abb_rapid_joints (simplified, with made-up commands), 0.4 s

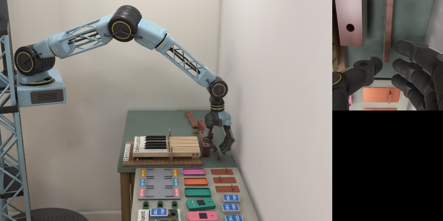R joints 43 64 24 72 -28 46 2, 791 -422 62, 7 -2 -100, 96 -26 7, 14, tips 0 -20 175, 30 18 178, 0 18 178, -30 18 178. Torso joints 581. Camera 5 -2009 833, 30 90 -32, 95 -32 0
MoveAbsJ [43.4,63.8,23.6,71.8,-28.4,46.0,1.9], v10, fine, tool0;
g_MoveTo 13.9;
Set_thumb [0.0,-19.6,175.5];
Set_index [30.3,17.8,177.6];
Set_middle [0.0,17.7,177.9];
Set_ring [-30.3,18.0,178.4];
Set_torso [581.3];

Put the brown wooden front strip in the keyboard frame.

MoveAbsJ [43.0,65.5,22.9,71.2,-28.6,44.7,2.0], v60, fine, tool0;
g_MoveTo 14.3;
Set_thumb [0.0,-19.6,175.7];
Set_index [30.3,17.9,177.5];
Set_ring [-30.3,18.3,178.6];
